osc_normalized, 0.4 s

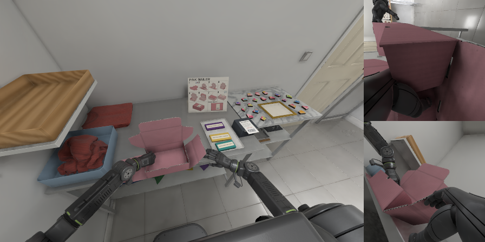R 408 -225 894, 47 59 -66, 40 52 75, 61, tips 14 13 106, 17 84 103, 3 90 102, -10 95 99, -24 92 82. L 514 95 861, 71 3 -70, 1 100 5, 0, tips 13 -38 102, 17 -50 106, 3 -45 104, -10 -43 101, -23 -45 91. Base. Camera 128 -18 1522, 69 -15 -70, -21 -98 0

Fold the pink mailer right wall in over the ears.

[0.097, 0.168, 0.133, -0.046, 0.035, 0.110, 0.50, 0.007, 0.101, -0.023, -0.002, -0.112, 0.001, -0.001, -0.102, 0.005, 0.000, -0.103, 0.009, 0.006, -0.077, 0.043, 0.000, 0.000, 0.000, 0.000, 0.000, 0.000, 1.00, 0.000, 0.000, 0.000, 0.000, 0.000, 0.000, 0.000, 0.000, 0.000, 0.000, 0.000, 0.000, 0.000, 0.000, 0.000, 0.000, 0.000, 0.000]
